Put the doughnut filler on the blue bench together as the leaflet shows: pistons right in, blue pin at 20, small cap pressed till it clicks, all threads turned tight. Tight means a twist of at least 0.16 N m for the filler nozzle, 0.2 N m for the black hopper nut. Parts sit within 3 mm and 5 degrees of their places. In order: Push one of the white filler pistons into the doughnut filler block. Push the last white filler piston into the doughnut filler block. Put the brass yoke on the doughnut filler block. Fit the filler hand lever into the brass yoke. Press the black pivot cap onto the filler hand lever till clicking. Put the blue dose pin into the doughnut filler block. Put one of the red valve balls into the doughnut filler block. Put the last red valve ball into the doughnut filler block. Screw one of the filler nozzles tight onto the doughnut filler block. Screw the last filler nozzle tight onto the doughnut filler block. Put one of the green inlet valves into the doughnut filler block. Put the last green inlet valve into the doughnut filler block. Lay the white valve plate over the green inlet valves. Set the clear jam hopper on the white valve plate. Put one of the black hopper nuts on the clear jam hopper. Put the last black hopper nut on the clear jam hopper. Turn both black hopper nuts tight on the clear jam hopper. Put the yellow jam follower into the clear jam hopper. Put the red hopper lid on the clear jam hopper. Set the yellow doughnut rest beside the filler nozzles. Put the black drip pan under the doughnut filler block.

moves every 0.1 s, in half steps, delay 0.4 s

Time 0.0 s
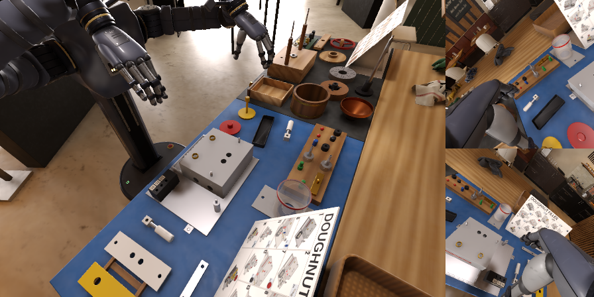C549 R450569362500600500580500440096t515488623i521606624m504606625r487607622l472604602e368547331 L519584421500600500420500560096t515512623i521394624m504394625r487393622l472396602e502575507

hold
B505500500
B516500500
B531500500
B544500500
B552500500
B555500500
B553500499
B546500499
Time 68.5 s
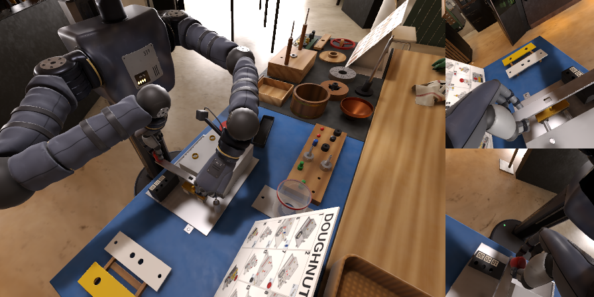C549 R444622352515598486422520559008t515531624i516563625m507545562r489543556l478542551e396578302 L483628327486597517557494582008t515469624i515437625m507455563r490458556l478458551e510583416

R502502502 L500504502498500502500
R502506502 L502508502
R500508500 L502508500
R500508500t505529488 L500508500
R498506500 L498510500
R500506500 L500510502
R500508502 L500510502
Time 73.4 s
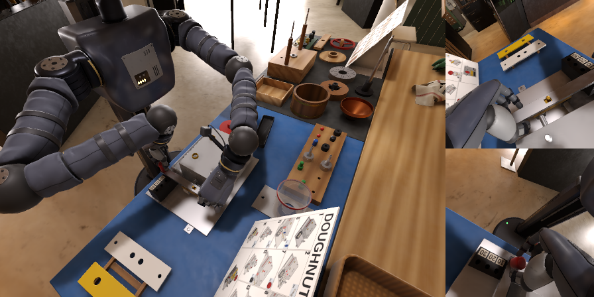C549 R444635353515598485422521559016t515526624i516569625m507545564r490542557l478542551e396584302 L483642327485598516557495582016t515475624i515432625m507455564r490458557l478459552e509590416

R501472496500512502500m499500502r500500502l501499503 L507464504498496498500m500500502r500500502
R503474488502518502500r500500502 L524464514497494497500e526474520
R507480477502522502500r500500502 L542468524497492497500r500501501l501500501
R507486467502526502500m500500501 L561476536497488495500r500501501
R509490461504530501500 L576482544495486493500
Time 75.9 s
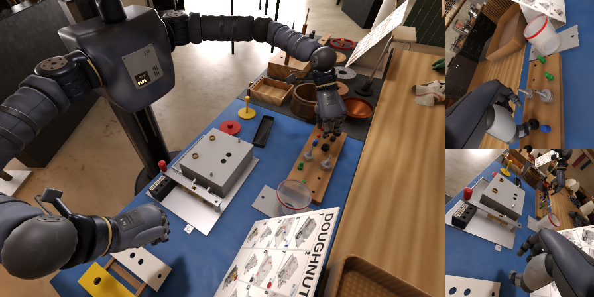C549 R456617290499600500575501567018t515524624i515570625m506544574r490540566l479538559e370577302 L580628381518598502492499600018t515476624i515430625m506457574r490460566l479461560e535579473

R500500500 L513542507
L504536501
L500520500
L498506500
hold
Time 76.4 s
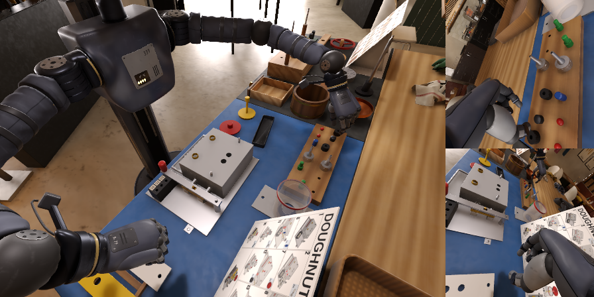C549 R458616283500600501584499554018t515524624i515570625m506544574r490540566l479538559e370576302 L597635390525597505481500598018t515476624i515430625m506457574r490460566l479461560e534582474

hold
L500510500
L502520500500498500500
L502526502
L502524502
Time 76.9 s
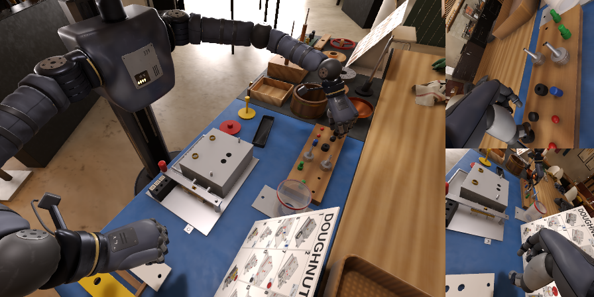C549 R458616283500600500584500555018t515524624i515570625m506544574r490540566l479538559e370576302 L598640390525597505480500598018t515476624i515430625m506457574r490460566l479461560e534585473

L502520500
L500514500
L498508500
Lt500496500i500503500
L500502502i500504500
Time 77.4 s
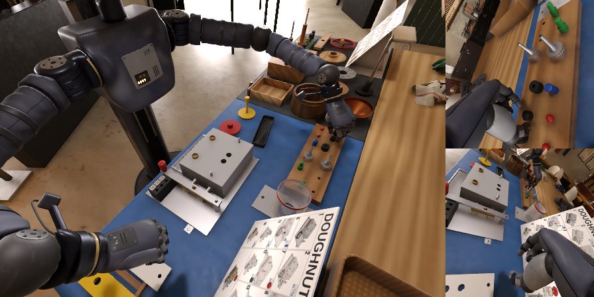C549 R458616283500600500584500555018t515524624i515570625m506544574r490540566l479538559e370576302 L598646391525597505480500598018t515476624i515430625m506457574r490460566l479461560e534587473

Lt500496500
Lt500496500i500504500
Li500504500
L500500500t500496500i500504500
Lt500497500i500504500
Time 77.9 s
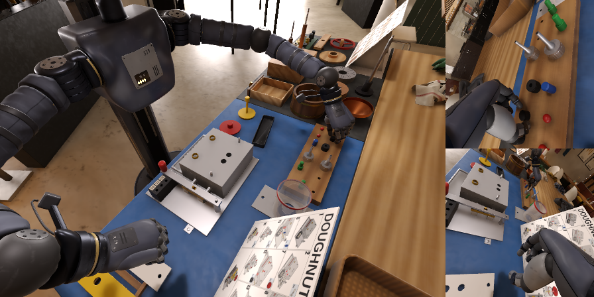C549 R458616283500600500584500555018t515524624i515570625m506544574r490540566l479538559e370576302 L598648391525597505480500598014t515473624i515432625m506457574r490460566l479461560e533588472

L500498500t500496500i500505500
L500494500t501492497i501509497m500500499r500500499l500500499
L500484500t502481493i503519493m500500497r500500497l500500497
L498474500t503473489i505526488
L491464496m500500497r500500497l501499497
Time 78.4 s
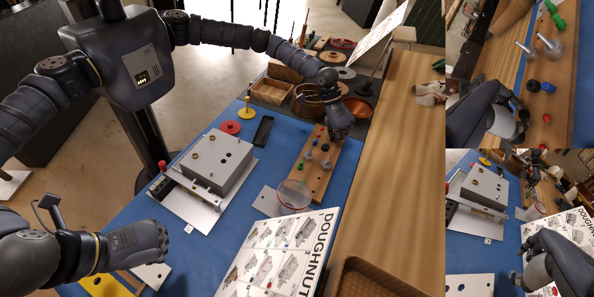C549 R458616283500600500584500555018t515524624i515570625m506544574r490540566l479538559e370576302 L598648391525597505480500598008t515469624i516437626m506457574r490460566l479461560e533588472

L478458487t503473489m500500497r500500497
L459454474m500500497l501499498
L439456464m500500497r500500497l500500498e502468511
L422452454
L412450445i505525489m500500497r500499497l500500498
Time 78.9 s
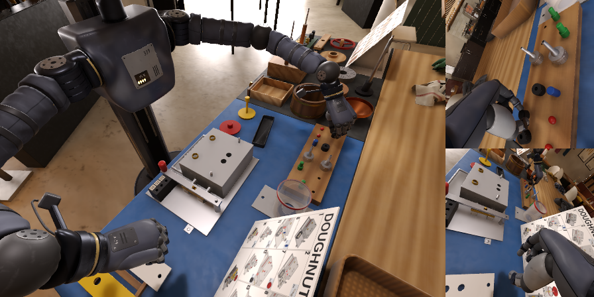C549 R458616283500600500584500555018t515524624i515570625m506544574r490540566l479538559e370576302 L596641390525597505480500598005t515468624i516439625m506456571r490460562l479460556e534586473

L406456442
L406462442m500500497r500499498l500499498
L403470441e500478465
L397476438e497478458
L394484435t502473489m500499498r500499499l500499499e495486448
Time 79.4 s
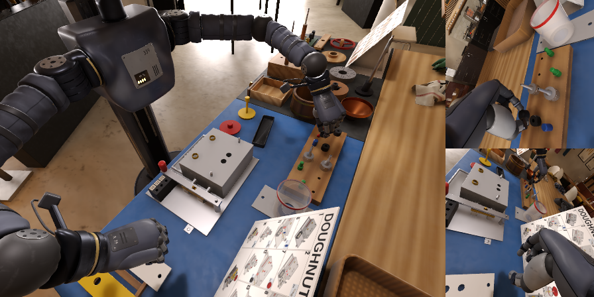C549 R458616283500600500584500555018t515524624i515570625m506544574r490540566l479538559e370576302 L577628377526597505480500598005t516467624i515439625m506456566r490459558l479460553e535578474

R500500500 L392490435e492492437
L392496435e487490429
L392500435
L392502435500502500500
L392506435
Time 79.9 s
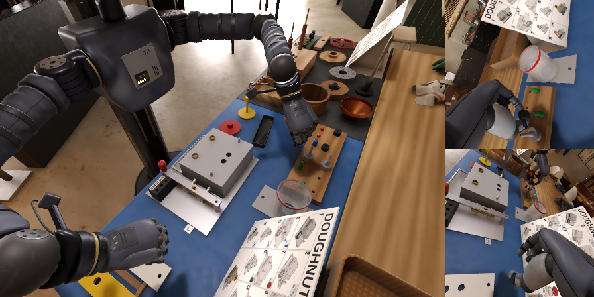C549 R458616283500600500584500555018t515524624i515570625m506544574r490540566l479538559e370576302 L548621360525597505480500598005t515467624i515439625m506455563r490458556l478458551e534573463

L394508435e463498412
L396510435e456498412
Re500500500 L399512438e453504418
L404514444e450510423
L416516452e451508436
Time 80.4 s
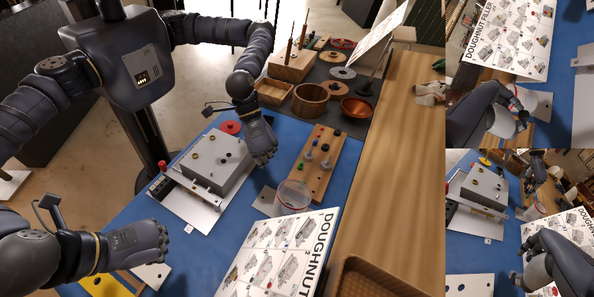C549 R458616283500600500584500555018t515524624i515570625m506544574r490540566l479538559e370576302 L518622342525597505480500598005t514467624i515439625m506455563r490458556l478458551e528572442

L433518460
L457524474
L476532486e482532482
L491532494e491544494
L498530500
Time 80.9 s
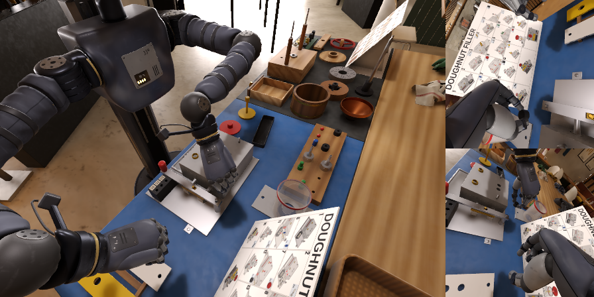C549 R458616283500600500584500555018t515524624i515570625m506544574r490540566l479538559e370577302 L493626326525597505480500598005t514467624i515439625m506455563r490458556l478458551e515573420

L500518500
hold
hold
L500498502
Lt505473489r499499500
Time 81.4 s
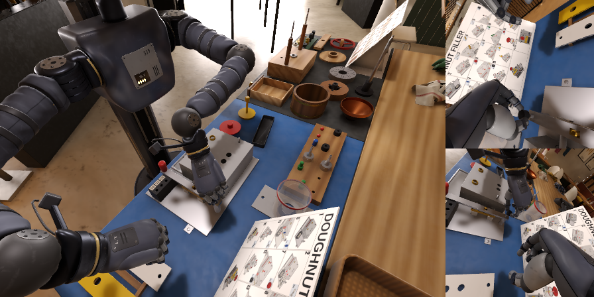C549 R458616283500600500584500555018t515524624i515570625m506544574r490540566l479538559e370577302 L488634323525597505480500598005t514467624i515439625m506455563r490458556l478458551e510581415

L500502502
L499504504
L500508502
L500510500
L500510500
L500510502
